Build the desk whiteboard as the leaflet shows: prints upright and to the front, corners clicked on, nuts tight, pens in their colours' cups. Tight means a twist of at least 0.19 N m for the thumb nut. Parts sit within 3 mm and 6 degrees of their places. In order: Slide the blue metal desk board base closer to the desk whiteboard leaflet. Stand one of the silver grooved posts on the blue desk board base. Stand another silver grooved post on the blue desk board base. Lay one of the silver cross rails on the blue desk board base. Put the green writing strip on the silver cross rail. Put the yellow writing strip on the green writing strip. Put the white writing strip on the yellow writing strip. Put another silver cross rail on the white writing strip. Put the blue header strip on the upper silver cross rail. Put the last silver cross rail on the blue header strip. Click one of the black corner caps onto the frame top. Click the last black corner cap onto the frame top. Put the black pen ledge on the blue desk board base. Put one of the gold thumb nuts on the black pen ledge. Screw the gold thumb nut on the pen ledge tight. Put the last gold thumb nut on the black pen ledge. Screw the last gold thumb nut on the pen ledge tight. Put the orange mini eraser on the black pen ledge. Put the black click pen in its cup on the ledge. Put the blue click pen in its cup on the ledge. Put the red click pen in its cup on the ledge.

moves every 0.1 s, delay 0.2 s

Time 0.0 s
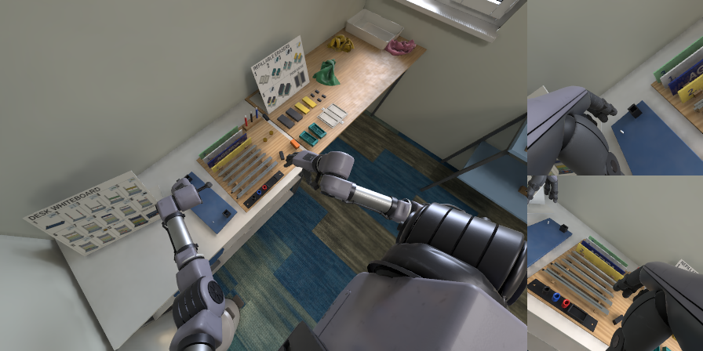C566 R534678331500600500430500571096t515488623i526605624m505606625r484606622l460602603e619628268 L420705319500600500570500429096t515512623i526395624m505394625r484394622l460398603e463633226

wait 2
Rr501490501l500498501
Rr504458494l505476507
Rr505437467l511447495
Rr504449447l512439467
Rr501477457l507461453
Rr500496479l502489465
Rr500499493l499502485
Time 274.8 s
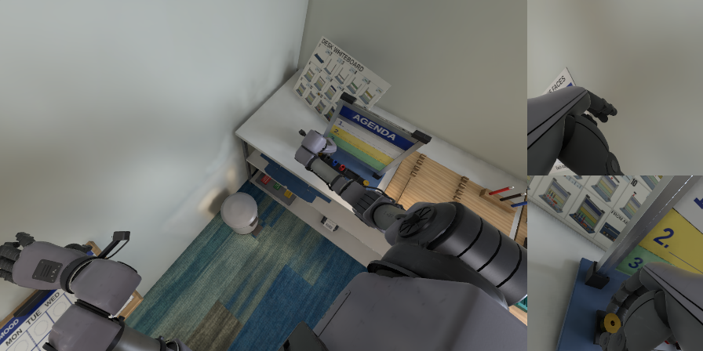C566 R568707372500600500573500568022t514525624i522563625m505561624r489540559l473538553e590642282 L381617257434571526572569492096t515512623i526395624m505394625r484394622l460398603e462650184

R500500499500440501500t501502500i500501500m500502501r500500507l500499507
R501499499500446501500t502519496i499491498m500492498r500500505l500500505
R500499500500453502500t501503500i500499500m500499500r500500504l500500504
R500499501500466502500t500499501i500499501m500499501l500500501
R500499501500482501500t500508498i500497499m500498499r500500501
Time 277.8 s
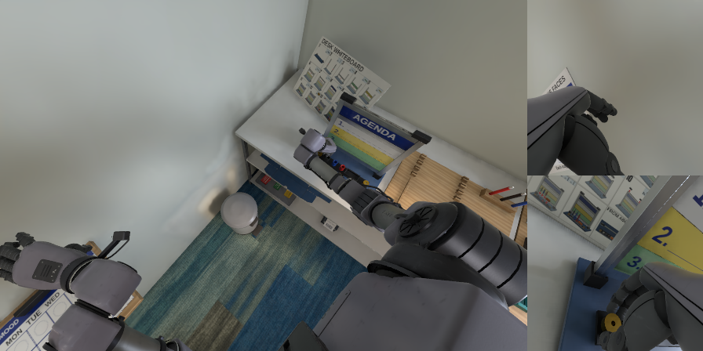C566 R567707372500600500584500555023t515525624i522563625m505562624r488543556l472540551e582643285 L381617257434571526572569492096t515512623i526395624m505394625r484394622l460398603e462650184

R500500500500440501500t501500500i500500501m500499501r500497511l501498509
R500499499500444501500t501500501i500497501
R500499499500449502500i500495500
R500499500501461502500t500506499i500497499m500499499r500500501
R501499501501477501500t501522494i499490497m500492496r500500498l500500498
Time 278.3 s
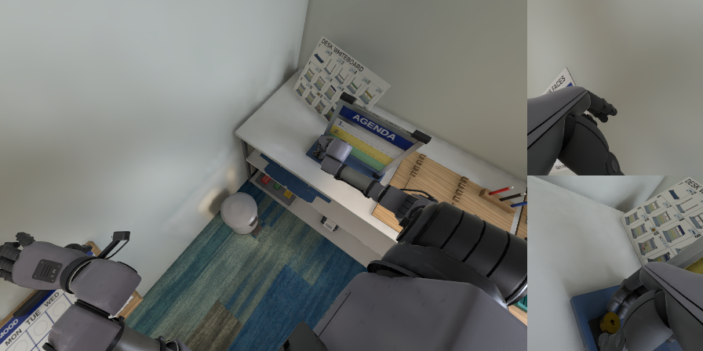C566 R567707371501600499482501598026t515524624i522565626m505563625r489540566l473538559e612629282 L381617257434571526572569492096t515512623i526395624m505394625r484394622l460398603e462650184

R500500500500490501500t503535487i499484494m500485493r500500497
Rt504538483i498481492m500483492r500500497
R500500501499513500500t505535484m500485493r500500497l500500498
R500500501499530500500t505533486i499482493m500486494r500500497l500500498
R499500501500541500500t505527490i499486496m500489496r500500497l500500498
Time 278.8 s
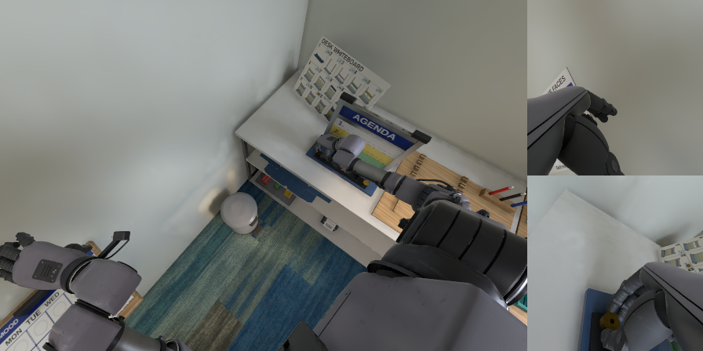C566 R567707371500600500455500589017t514529623i522562625m505560624r489540563l473538557e614627284 L381617257434571526572569492096t515512623i526395624m505394625r484394622l460398603e462650184

R500500501501550500500t505525491i499487496m500491496r500500497l500500498
R500500501501557500500t504521493i499489497m500493497r500501497l500500498
R500500502500560499500t503517495i499491497m500495498r500501497l500501498
R500500502500562499500t503514496i499493498m500497499l500501498
R500500501500562499500t503513497i500494498m500498499r500501498l500501498
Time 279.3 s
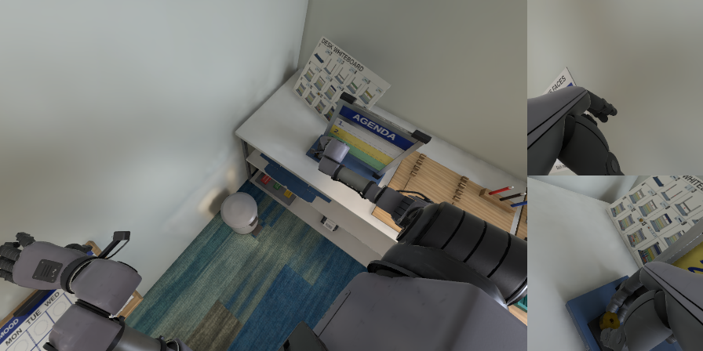C566 R568707371499600500538501593018t515529624i522562625m505560624r488541558l473538554e597640280 L381617257434571526572569492096t515512623i526395624m505394625r484394622l460398603e462650184

R501500501500560499500t503513497l500501498
R500500501500543499500t503514496m500496498r500502499
R500499501499524499500t503512497i500495499m500497499
R500500500499511499500t501504499i500498499m500498499r500500501
R500500501500502499500t500499500i500501500m500499500r500499501l500499501
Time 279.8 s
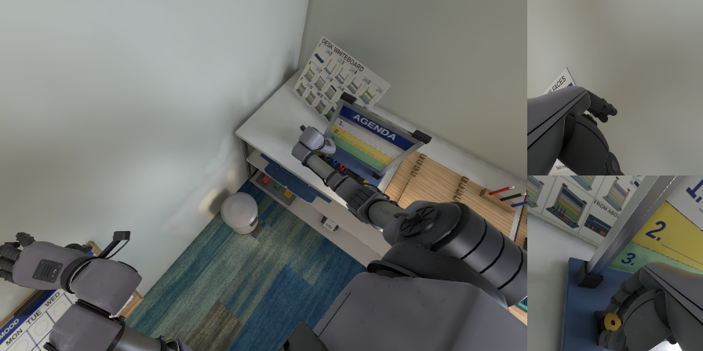C566 R568707371499600500597501524019t514528624i522561625m505561624r488542556l472539551e574643291 L381617257434571526571569492096t515512623i526395624m505394625r484394622l460398603e462650184

R500500501500479499500t500499500m500501500
R500500501500455500500t500499500i500501500
R501500500500442500500t500499500i500501500m500501500
R501500499500440500500t500497500i500503500m500502500
R500500499500440501500t500495500i501507500m500507500r500499502l500500502
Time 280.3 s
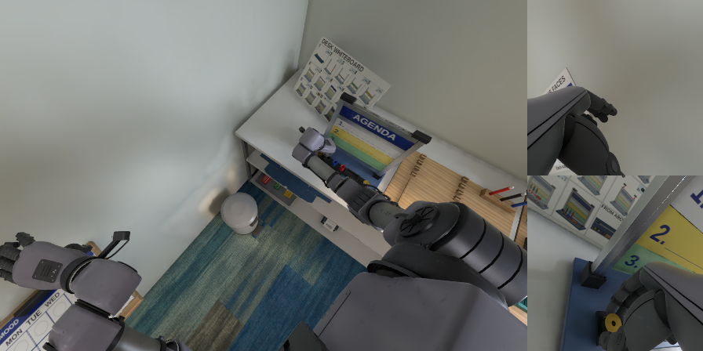C566 R567707372500600500582500558023t514525624i522563625m505563625r488542557l473539552e586643283 L381617257434571526572569492096t515512623i526395624m505394625r484394622l460398603e462650184

R499500500500438501500t501501500i500500501m500500501r500498510l500499507
R500499500500443501500t501505499i500499500m500499500
R500499499500446501500t502518496i499492498m500492498r500500505l500500503
R500499500500458502500t500503500i500499500m500499500r500500502l500500502
R501499501500473502500t500502500i500499500m500499500
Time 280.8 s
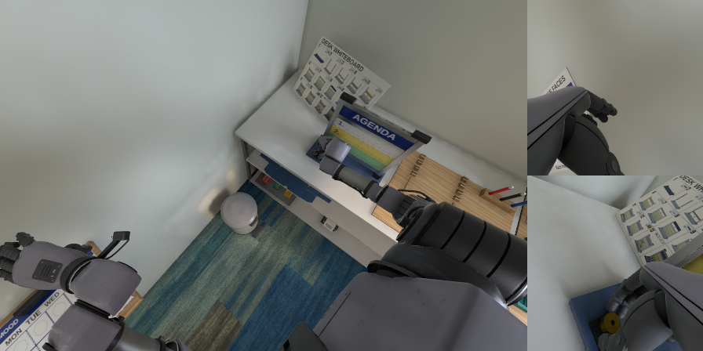C566 R567707372501600499497501600026t515524624i522565626m505565625r489540564l473538558e608633280 L381617257434571526572569492096t515512623i526395624m505394625r484394622l460398603e462650184

R501499502500486501500t501516496i499492498m500493498r500500499l500500499
Rt503532488i499485495m500486494r500500497
R500500501500508500500t503536484i499483493m500485492l500500497
R500500501500525500500t503534485i499482494m500485493r500500497l500500498
R500500502500538500500t503531487i499484494m500486494r500500497l500500498
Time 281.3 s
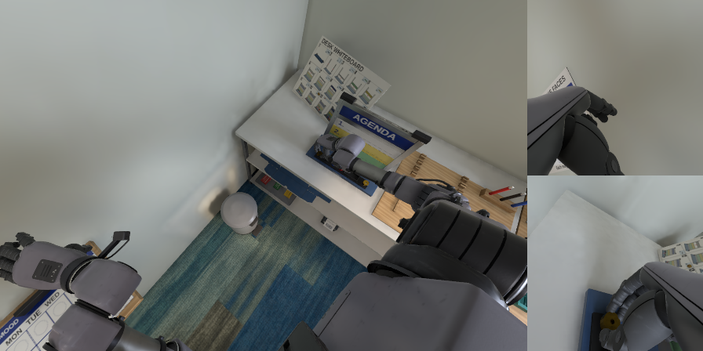C566 R567707371500600500454500589017t516529624i522562625m505561624r489540564l473538558e614626284 L381617257434571526572569492096t515512623i526395624m505394625r484394622l460398603e462650184

R501500502500547500500t503528489i499485495m500487495l500500498
R501500502500555500500t503525491i499488496m500489496r500500497l500500498
R502500502501560500500t503520493i499490497m500491496l500500498
R502500501501561499500t503517495i499492498m500493497r500501497l500501498
R502500501500562499500t503514496i500494498m500495498l500501498
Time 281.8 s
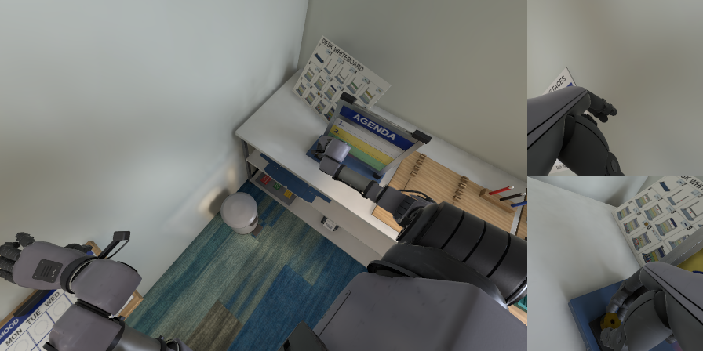C566 R567707371499600499531501595017t514529624i522562625m505561625r489540560l473538554e598639280 L381617257434571526571569492096t515512623i526395624m505394625r484394622l460398603e462650184

R501500501499561499500t502513497i500495499m500496499r500501498l500501498
R501500500499550499500t502512497i500496499r500501498
R500500500499530499500t502513497r500501499l500501499
R501500500500514499500t502506499i500498499m500498499
R500500500500506499500t501500500i500499500m500499500r500499501l500500501
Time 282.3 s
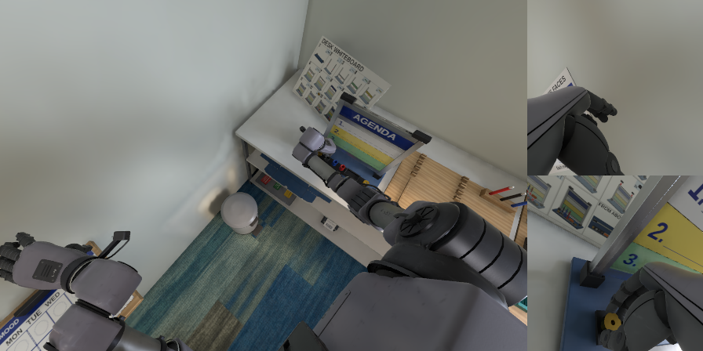C566 R568707371499600500597501526019t514528624i522562625m505561625r488541556l473539552e574643290 L381617257434571526571569492096t515512623i526395624m505394625r484394622l460398603e462650184

R500500501499487499500t501499500i500500499m500500499
R500500501499462500500i500501500m500501500
R501501500500445500500t500499500
R501501499500440500500t500499499i500502500m500501499
R500500500500438501500t499495500i501506500m500506500r500500501l500499501
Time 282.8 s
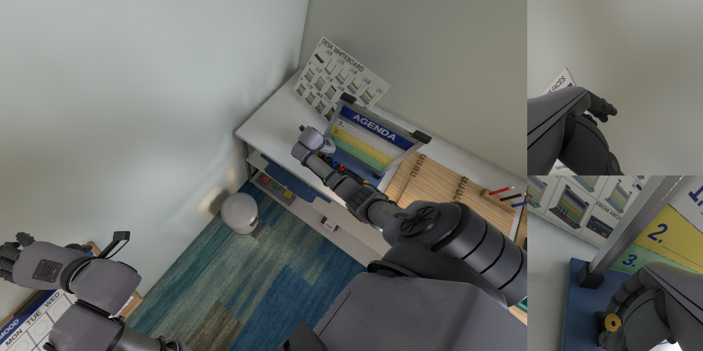C566 R567707372500600499586500551022t515526625i522563625m505563625r488541557l472539552e584643284 L381617257434571526572569492096t515512623i526395624m505394625r484394622l460398603e462650184

R500499500500439501500t500498500i500505501m500505501r500499507l500499505
R500499500500442501500t500502500i500501500m500501501r500499509l500499507
R499500499500445502500t501514497i499493498m500493498r500500506l500499504
R499499500500453502500t500503500i500498500m500498500r500501503l500500503
R500499501501468502500i500497500m500497500l500500501
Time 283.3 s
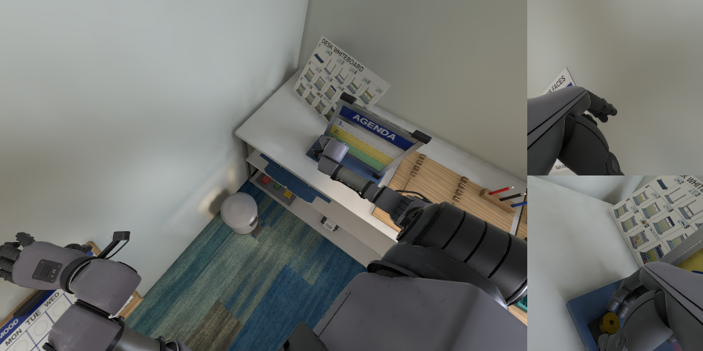C566 R567707372501600499494501600027t515524624i522567625m505566625r489539564l473538558e610631281 L381617257434571526572569492096t515512623i526395624m505394625r484394622l460398603e462650184

R501499501500482501500t500507499m500498500
R501500500t502524493i499491497m500490496r500500497l500500498
R500499501500498501500t504537484i499485494m500484492
R500499501500499501500t503534486i499484494l500500497
Rt503532487i499484494m500485493r500500497
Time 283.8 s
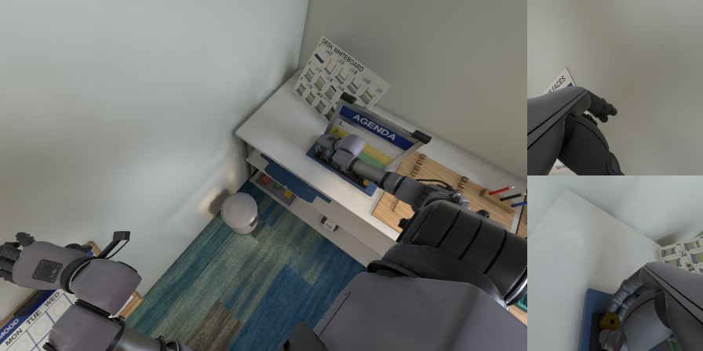C566 R567707371500600500453500588018t516529624i522563625m505562624r489540564l473538558e615626284 L381617257434571526572569492096t515512623i526395624m505394625r484394622l460398603e462650184

Rt502529489i499485495m500486494l500500498
Rt502527490i499486496m500488495r500500497l500500498
R500499502500506500500t501522492i499490497m500490496r500501497l500500498
R500499502500521500500t501519494i499492498m500492497l500501498
R499499502500535500500t501516495i500493498m500493498r500501497l500501498
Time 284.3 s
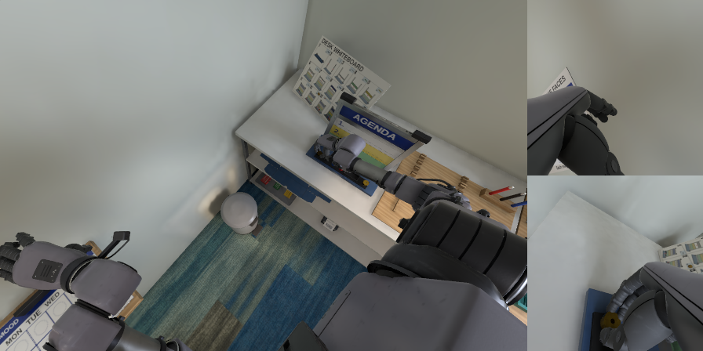C566 R567707371500600500454500589017t515529624i522562625m505561624r489540560l473538555e614626284 L381617257434571526572569492096t515512623i526395624m505394625r484394622l460398603e462650184

R499500502500544499500t502514496i500494498m500494498l500501498
R500500503500552499500t502513496i500495498r500501498l500501498
R500500502501558500500t502513497m500495498
R501499502501562499500t503515496m500495498r500501499l500501499
R501499501500562499500t503517495i500495498m500494497l500501499
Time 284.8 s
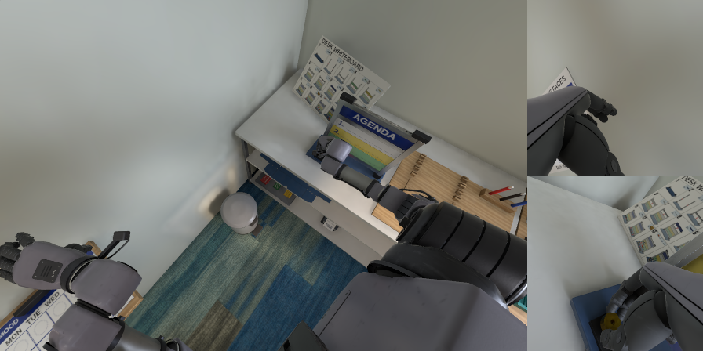C566 R567707372499600499526501597019t514528624i522562625m505561625r488542556l472539552e599639280 L381617257434571526572569492096t515512623i526395624m505394625r484394622l460398603e462650184

R500499501500562499500t503518495
R500499501500555499500t503520494i499493498m500492497
R500499501500536499500t504522493i499492498m500491496
R500499501499518499500t503513497i500495499m500494498
R500499501499508499500t501502500i500499500m500499500
